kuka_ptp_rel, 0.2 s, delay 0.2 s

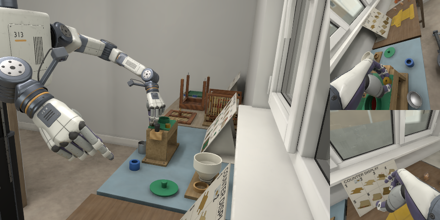R joints 75 79 -87 124 30 -51 128, 567 -312 355, 50 50 -71, 71 -71 0, 40, tips 15 9 124, 15 85 125, 6 44 74, -10 40 66, -22 39 59. L joints 31 79 -53 102 103 -43 -48, 457 365 183, 0 0 -100, -58 82 1, 17, tips 16 -29 124, 24 -61 125, 7 -62 125, -10 -43 56, -22 -42 51. Torso joints 808. Base. Camera 818 -763 585, -25 93 -28, 96 27 5

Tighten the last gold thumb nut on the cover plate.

R: PTP_REL {A1 -0.01, A2 -0.01, A3 -0.01, A4 -0.06, A5 0.02, A6 0.05, A7 -0.02}
R: GRIP(39.6)
L: PTP_REL {A1 2.70, A2 -3.90, A3 0.49, A4 -4.55, A5 0.56, A6 -10.22, A7 -10.13}
L: GRIP(2.5)
